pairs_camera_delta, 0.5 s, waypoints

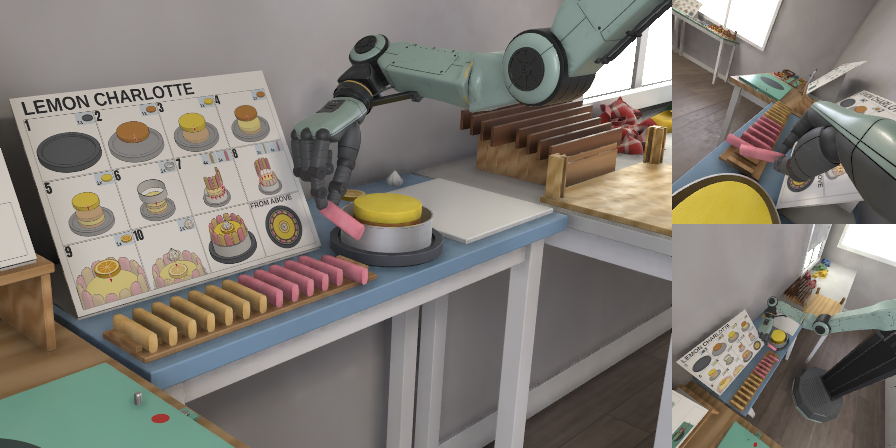R -12 -39 1331, -6 100 0, -64 -3 -77, 0, tips 19 46 148, 21 71 150, 8 54 76, -14 52 67. Base. Camera 486, 2 -95 -32

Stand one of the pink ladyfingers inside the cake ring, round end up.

position x=+39 y=-66 z=+24 rotation rx=+7.6 ry=-14.5 rz=+27.0 thumb thumb_x=+1 thumb_y=+10 thumb_z=-3 index index_x=+1 index_y=-9 index_z=-3 middle middle_x=+0 middle_y=+0 middle_z=+0 ring ring_x=+0 ring_y=+0 ring_z=+0 | base forward=+0 left=+0 turn_left=+0.0
